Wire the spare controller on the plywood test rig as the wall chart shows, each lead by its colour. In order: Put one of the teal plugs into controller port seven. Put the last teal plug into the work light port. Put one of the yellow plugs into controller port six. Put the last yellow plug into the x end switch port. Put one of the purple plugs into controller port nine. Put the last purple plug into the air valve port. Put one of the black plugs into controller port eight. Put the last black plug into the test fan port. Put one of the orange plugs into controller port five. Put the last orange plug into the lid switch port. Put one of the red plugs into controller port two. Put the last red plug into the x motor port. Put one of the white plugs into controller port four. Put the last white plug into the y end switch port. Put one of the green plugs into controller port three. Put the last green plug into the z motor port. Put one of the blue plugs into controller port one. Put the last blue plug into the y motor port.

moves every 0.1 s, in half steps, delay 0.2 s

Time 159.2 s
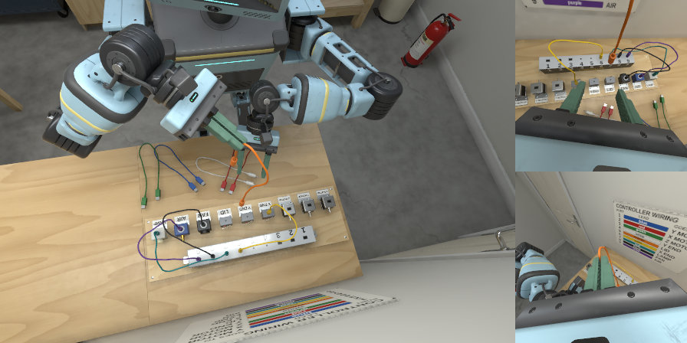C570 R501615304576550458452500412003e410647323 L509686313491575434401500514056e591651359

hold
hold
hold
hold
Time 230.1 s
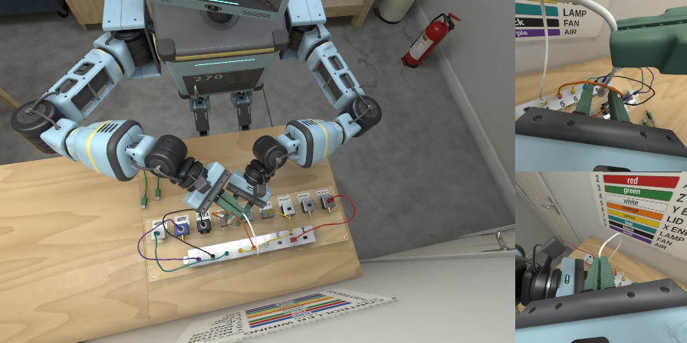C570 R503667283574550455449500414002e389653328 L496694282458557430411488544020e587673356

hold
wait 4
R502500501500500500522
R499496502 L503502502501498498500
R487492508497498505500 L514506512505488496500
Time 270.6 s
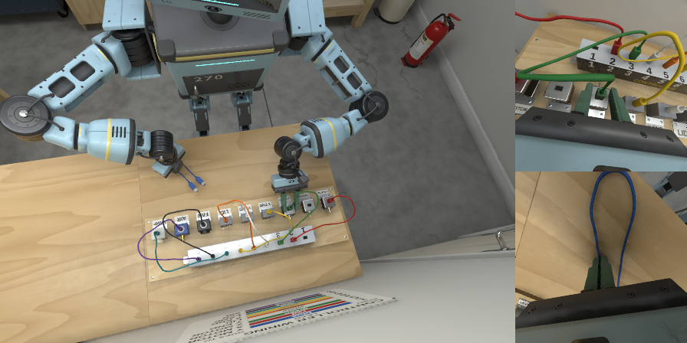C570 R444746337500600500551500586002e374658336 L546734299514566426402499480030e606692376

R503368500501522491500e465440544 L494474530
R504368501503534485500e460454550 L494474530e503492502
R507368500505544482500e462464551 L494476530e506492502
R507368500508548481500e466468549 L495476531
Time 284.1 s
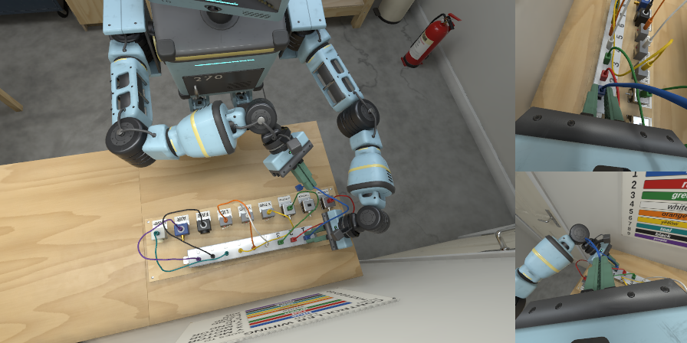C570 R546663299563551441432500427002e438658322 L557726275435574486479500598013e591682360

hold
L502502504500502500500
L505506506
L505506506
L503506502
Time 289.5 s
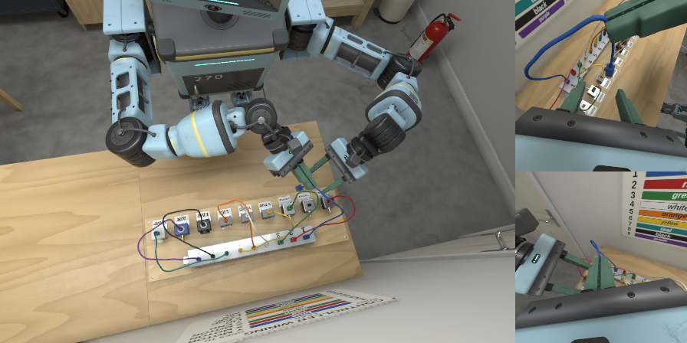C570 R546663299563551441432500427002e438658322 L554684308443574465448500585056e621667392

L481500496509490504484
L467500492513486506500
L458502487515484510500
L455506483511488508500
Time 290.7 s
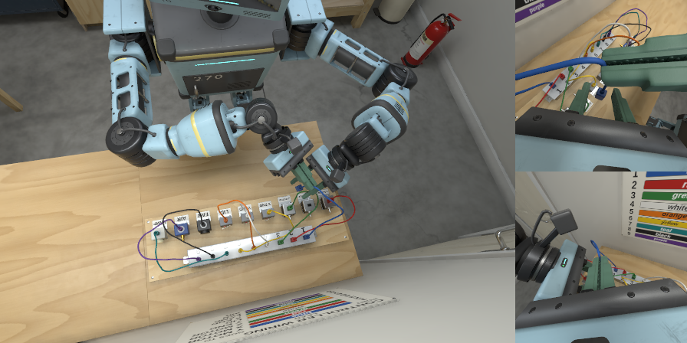C570 R546663299563551441432500427002e438658322 L542686303442574467437485576040e616667382

hold
hold
hold
hold
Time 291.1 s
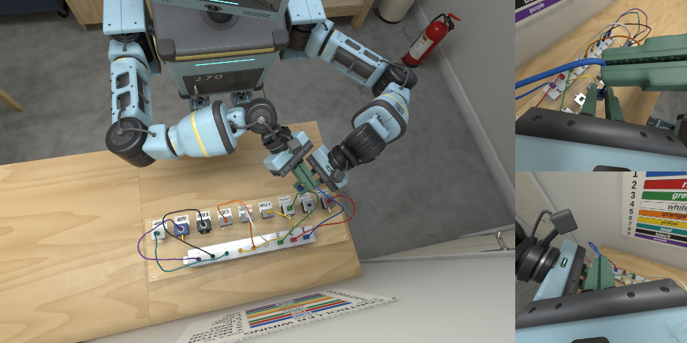C570 R546663299563551441432500427002e438658322 L542686303442574467437485576015e616667382

hold
hold
hold
R500500500500500500522
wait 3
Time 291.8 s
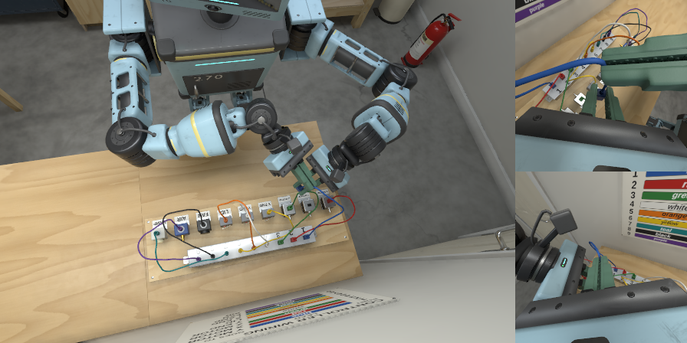C570 R546663299563551441432500427010e438658322 L542686303442574467437485576015e616667382

hold
hold
R494496505 L507500505500492497500
R485488514502502501500 L521504512500478493500
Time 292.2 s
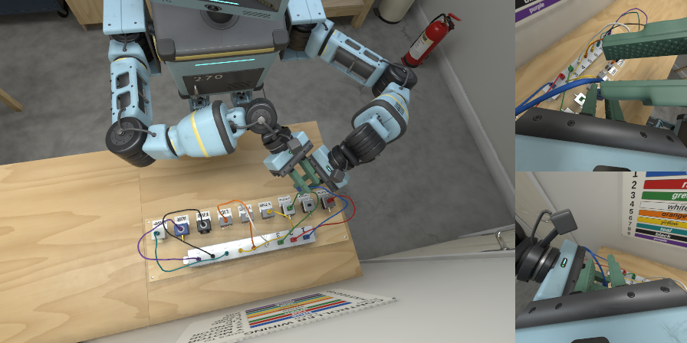C570 R546663299563551441432500427024e438658322 L542686303442574467437485576015e616667382

R461488521505502503500 L540518523501462488500
R430494520508504506500e446488494 L559542534501442484500e532486556
R407508511510506507500e427494493 L563564532499430484500
R398520502513506509500 L553580525491428489500
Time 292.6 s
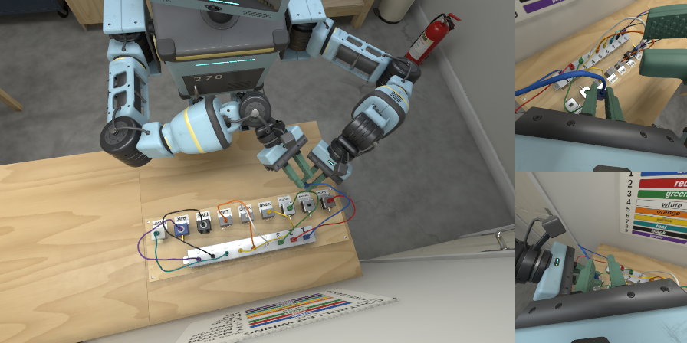C570 R540661302562553442431501428024e436656322 L548689307455578456422489561015e619666387

R400528493515506510500 L541588514484430491500
R405530490513506509500 L533586506479434495500
R406532491512506511500 L523584502476440500500
R405532490512506511500e419510512 L517586500474450502500
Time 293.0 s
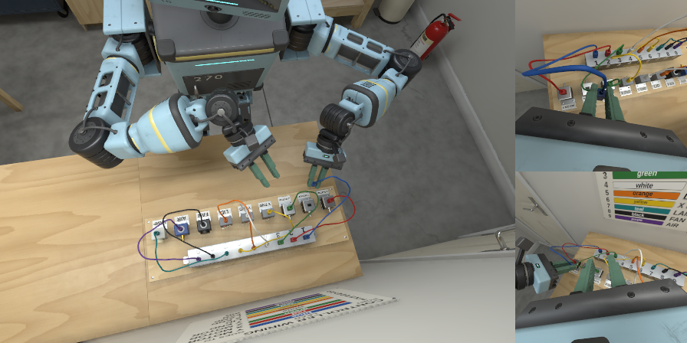C570 R519665303555562444428502431024e419657321 L559706312491576435401500514015e623669397

R403534488513508509500 L513582499479464502500
R402536487513508509500 L506564499487482501500
R402536487512508511500 L505542489496492499500
R402536487512508511500 L508520464e490504483
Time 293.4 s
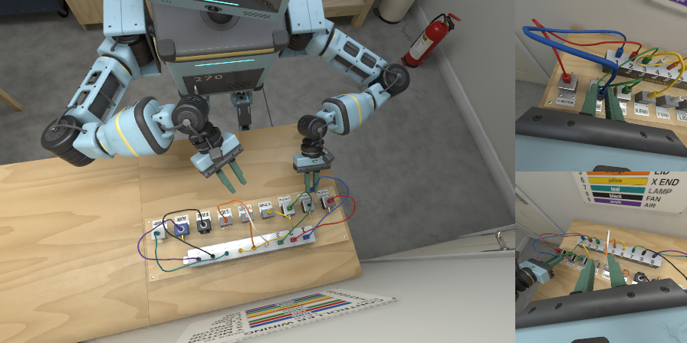C570 R498673300548570447424503435024e402660323 L562724312513565425402498482015e621681394

R403536486512508511500 L511508449500500500500e490496479
R403536486512508511500 L508502457e493496483
R403538486512508511500 L506502475
R403534486512510511500 L504498488
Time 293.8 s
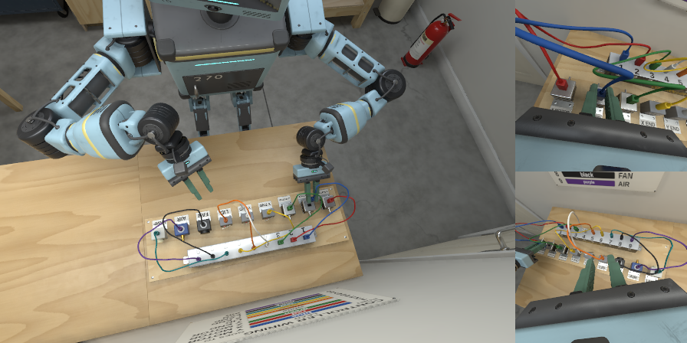C570 R476680297539578451420502440024e385664329 L564728305514564424402499480015e619684391

R406536488512510511500e441504542
R416532488509508509500
R432524489507506507500
R454518492505504506500
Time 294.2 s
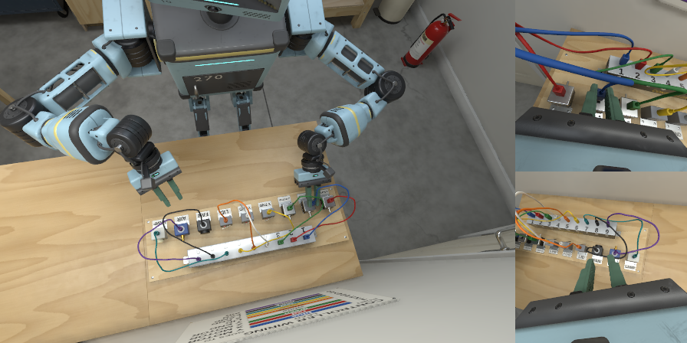C570 R456688294530584455416501445024e371667338 L564728302514564424402498480015e618684390

R473510496504502505500
R490504498
R498500499
hold
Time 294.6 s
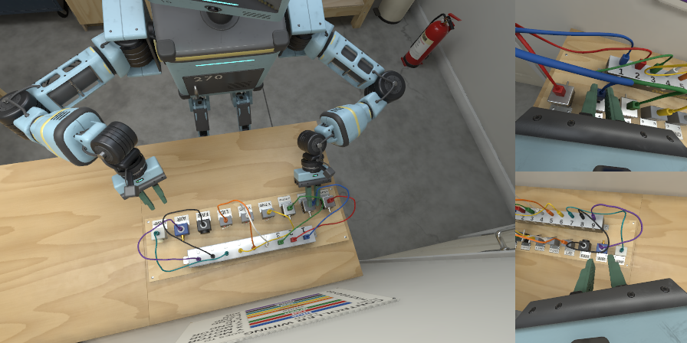C570 R447691293526587458415500447024e365667343 L564728302514564424402498480015e618684390

R500500500
hold
L499502502501500498500
L498506503
L499506502
L500506500
L500508500
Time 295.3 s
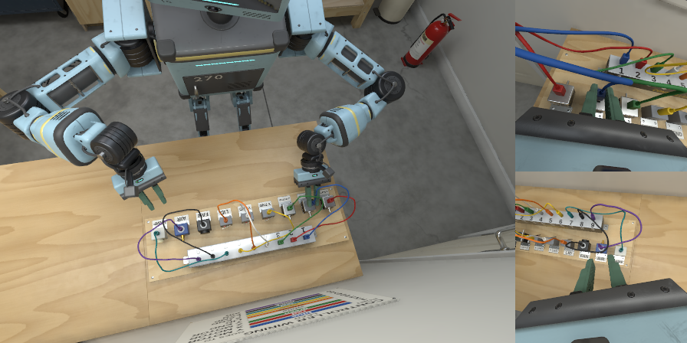C570 R447691293525587458415499447024e365667343 L564729303515564424402499480015e618684390

L500508500
L500508500
L500508500
hold
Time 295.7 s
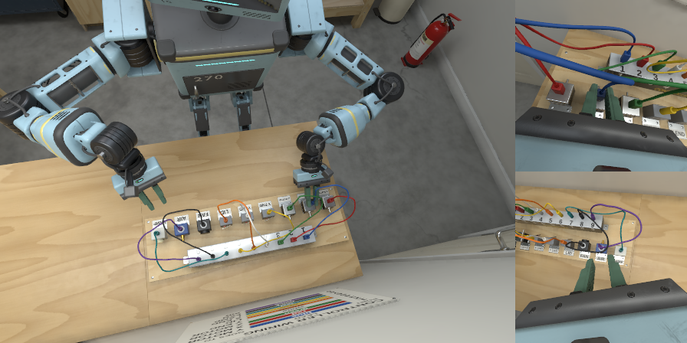C570 R447691293526587458415499447024e365667343 L564730303515564425402499480015e618685390

L500506500
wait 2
L500510500503500500500
L500516500
L501520498504500501500
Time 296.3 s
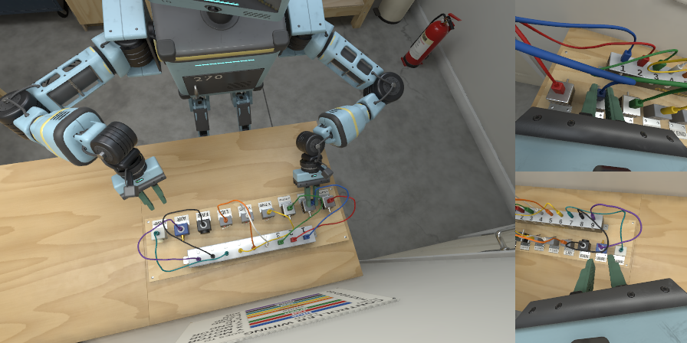C570 R447691293526587458415499447024e365667343 L564731303515564424402499480015e618685390

L501522498
L500526500
L500530500
hold
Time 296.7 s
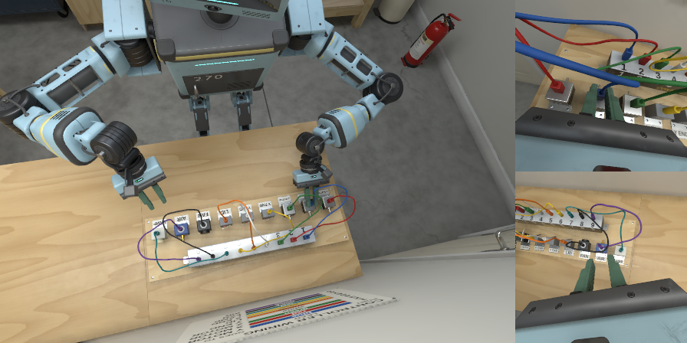C570 R447691293526587458415499447024e365667343 L564732303515564425402500480015e617686390

hold
L500514500
L500506500502500501500
L500504500
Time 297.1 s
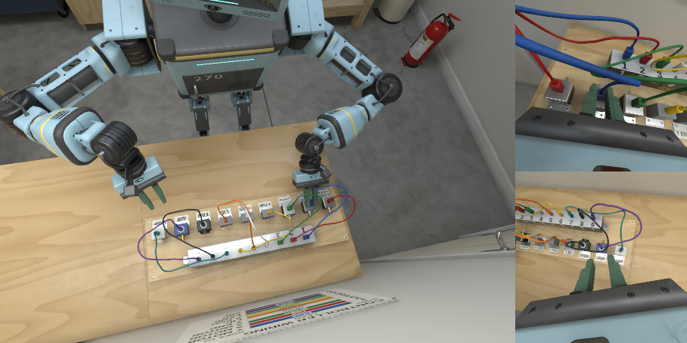C570 R447691293526587458415499447024e365667343 L564733303515564424402500480015e617687390

hold
hold
hold
L500504500500500500515
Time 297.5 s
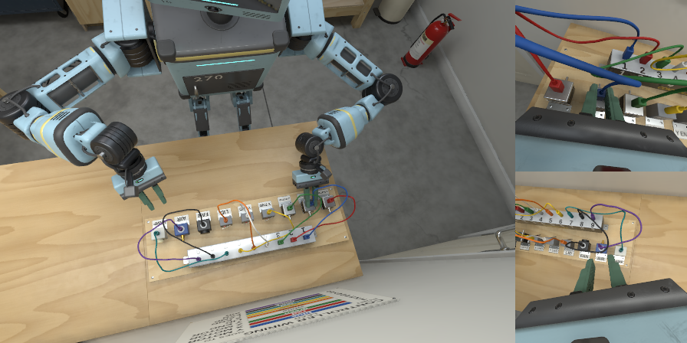C570 R447691293526587458415499447024e365667343 L564733303515564425402500480015e617687390

hold
hold
hold
R499498502 L499498502
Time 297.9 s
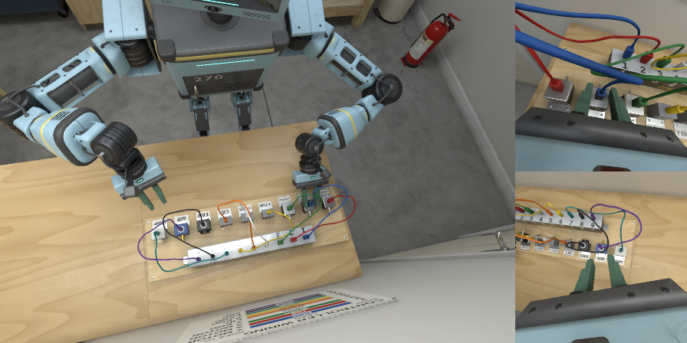C570 R447691293526587458415499447024e365667343 L564734303515564425402500480030e617687390

R497488505 L498490513
R492476514500500500507 L495476528
R486472537 L489456554503502500500e516472519
R483476556500500500504 L486438573508506499500
R486500561 L485426577516514499500
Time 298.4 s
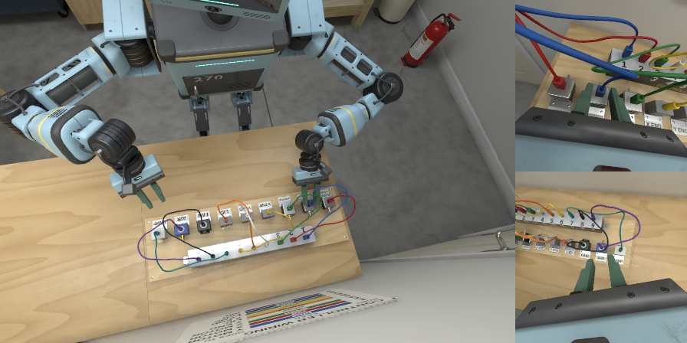C570 R446689294526587458415499447028e364666344 L564731306515564425402500480030e618686391

R494528554 L488422570524520500503
R499532536 L496414558528524498500
R501522520 L503410551530526499500
L510418546528526502500
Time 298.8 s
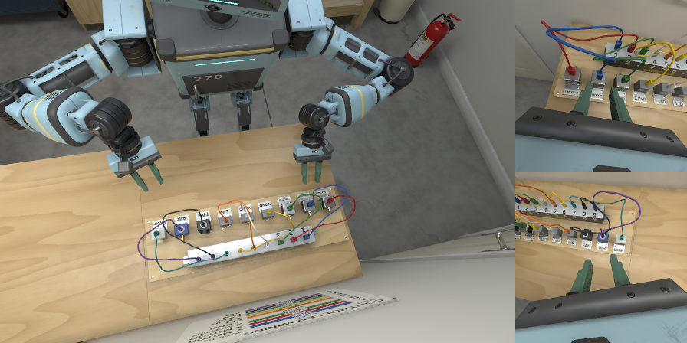C570 R443689306525587457415499447032e359666349 L561716321509572431401502489033e623676398

L512428542525524503500
R500500500 L510450531518520503500e508468527
L506470519512514501500
L504486508506508502500
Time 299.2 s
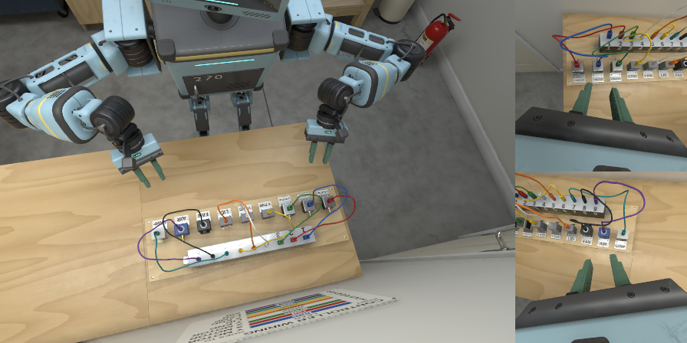C570 R443691309526587457415499447032e358667350 L562698331497584446400501508033e626665405

hold
hold
hold
hold
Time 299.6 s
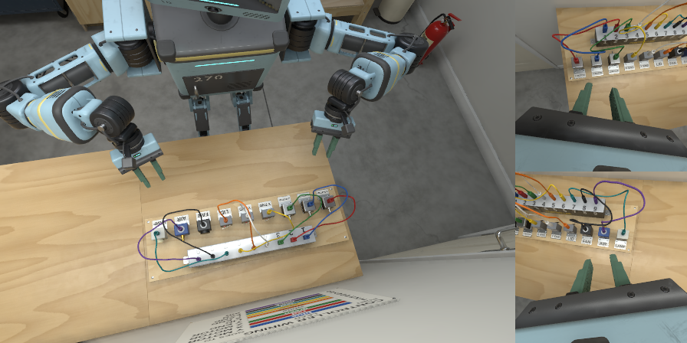C570 R443691309525587457415499447032e358667350 L563694334492586450401500515033e627663408

hold
hold
hold
hold
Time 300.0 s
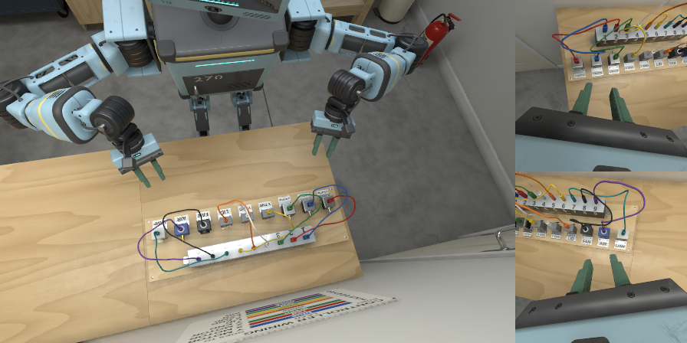C570 R443691309525587458415499447032e358667350 L563694334492586450401500515033e627663408

hold
hold
hold
hold
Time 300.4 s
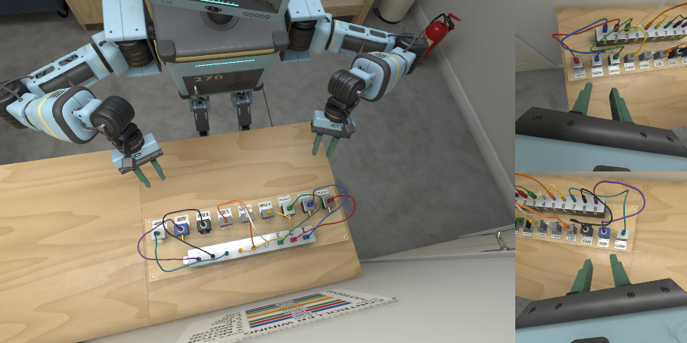C570 R443691309525587458415499447032e358667350 L563694334492586450401500515033e627663408

done
